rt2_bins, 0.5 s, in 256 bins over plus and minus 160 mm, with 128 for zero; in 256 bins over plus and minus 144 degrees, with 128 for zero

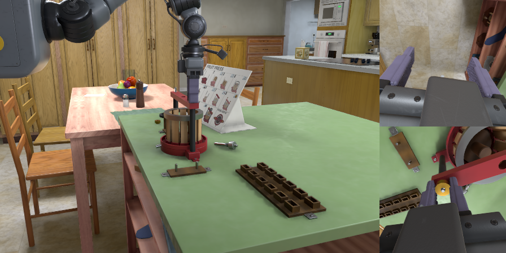R -63 -585 196, 0 1 -100, 100 -3 0, 25. L 387 63 298, 0 0 -100, 0 -100 0, 94. Base. Camera -1043 -419 380, 95 -15 -27, -16 -99 0

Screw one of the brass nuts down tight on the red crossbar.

0 128 128 128 128 128 81 207 128 128 128 128 128 128 0 128 128 128
